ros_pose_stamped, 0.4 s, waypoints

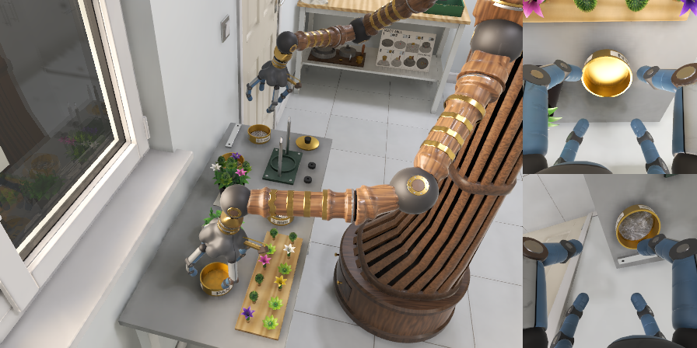R 685 -279 167, 27 -14 -95, 92 33 22, 115, tips 0 -67 179, 67 0 179, 0 67 179, -67 0 179. L 782 551 105, 25 -5 -97, -53 83 -17, 114, tips 0 67 179, 68 0 179, 0 -67 179, -67 0 179. Camera 617 1286 1098, 4 -75 -66, -100 -6 2
right_pose: {position: {x: 0.6855, y: -0.2788, z: 0.1668}, orientation: {x: 0.577, y: 0.802, z: 0.025, w: 0.153}}
right_gripper: {position: 0.1150}
right_thumb: {thumb_x: 0.0000, thumb_y: -0.0675, thumb_z: 0.1790}
right_index: {index_x: 0.0671, index_y: 0.0000, index_z: 0.1788}
right_middle: {middle_x: 0.0000, middle_y: 0.0671, middle_z: 0.1788}
right_ring: {ring_x: -0.0671, ring_y: 0.0000, ring_z: 0.1788}
left_pose: {position: {x: 0.7817, y: 0.5513, z: 0.1050}, orientation: {x: -0.286, y: 0.950, z: -0.058, w: 0.113}}
left_gripper: {position: 0.1140}
left_thumb: {thumb_x: 0.0000, thumb_y: 0.0669, thumb_z: 0.1790}
left_index: {index_x: 0.0676, index_y: -0.0001, index_z: 0.1791}
left_middle: {middle_x: 0.0000, middle_y: -0.0667, middle_z: 0.1788}
left_ring: {ring_x: -0.0666, ring_y: 0.0000, ring_z: 0.1787}

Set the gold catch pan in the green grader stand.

right_pose: {position: {x: 0.6862, y: -0.2788, z: 0.1665}, orientation: {x: 0.577, y: 0.802, z: 0.025, w: 0.153}}
right_gripper: {position: 0.1154}
right_thumb: {thumb_x: 0.0000, thumb_y: -0.0673, thumb_z: 0.1790}
right_index: {index_x: 0.0677, index_y: 0.0000, index_z: 0.1792}
right_middle: {middle_x: 0.0000, middle_y: 0.0677, middle_z: 0.1792}
right_ring: {ring_x: -0.0677, ring_y: 0.0000, ring_z: 0.1792}
left_pose: {position: {x: 0.7801, y: 0.5479, z: 0.0943}, orientation: {x: -0.285, y: 0.950, z: -0.060, w: 0.109}}
left_gripper: {position: 0.1143}
left_thumb: {thumb_x: 0.0000, thumb_y: 0.0671, thumb_z: 0.1790}
left_index: {index_x: 0.0679, index_y: 0.0001, index_z: 0.1790}
left_middle: {middle_x: 0.0000, middle_y: -0.0668, middle_z: 0.1789}
left_ring: {ring_x: -0.0659, ring_y: 0.0000, ring_z: 0.1788}
